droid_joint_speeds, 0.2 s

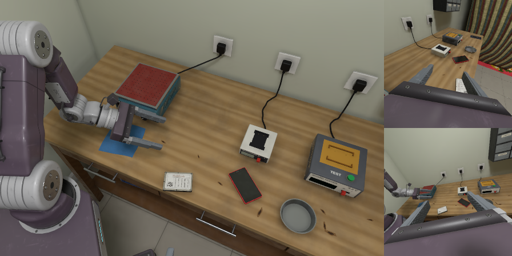R joints 36 -3 146 75 78 41, 348 -91 377, 49 81 -33, 85 -52 -4, 110. L joints 67 41 136 90 62 -4, 377 341 176, 82 -32 -47, -41 -90 -10, 86. Torso joints 649. Camera 305 -163 888, 20 55 -81, 94 -35 -1

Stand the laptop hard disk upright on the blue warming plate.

[0.00, 0.00, 0.00, 0.00, 0.00, 0.00, 0.00, -0.41, 0.41, 0.35, 0.82, -0.23, -0.68, 0.22, 0.000]
